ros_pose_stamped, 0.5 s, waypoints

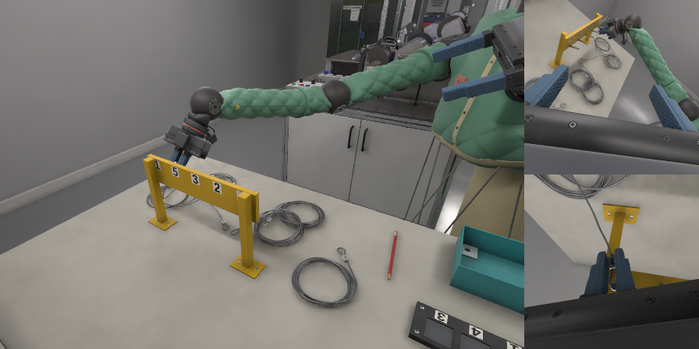R 1083 307 128, 47 40 -79, -86 41 -30, 10. L 540 491 414, 84 -37 -39, -25 -91 32, 110. Camera 846 990 512, 0 -87 -50, -100 1 -1
right_pose: {position: {x: 1.0831, y: 0.3073, z: 0.1279}, orientation: {x: -0.544, y: 0.773, z: 0.032, w: 0.326}}
right_gripper: {position: 0.0102}
left_pose: {position: {x: 0.5401, y: 0.4913, z: 0.4144}, orientation: {x: 0.833, y: -0.025, z: 0.512, w: 0.207}}
left_gripper: {position: 0.1100}

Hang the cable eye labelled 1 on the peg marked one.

right_pose: {position: {x: 1.0894, y: 0.3154, z: 0.1228}, orientation: {x: -0.543, y: 0.773, z: 0.031, w: 0.326}}
right_gripper: {position: 0.0002}
left_pose: {position: {x: 0.5401, y: 0.4914, z: 0.4144}, orientation: {x: 0.833, y: -0.025, z: 0.512, w: 0.207}}
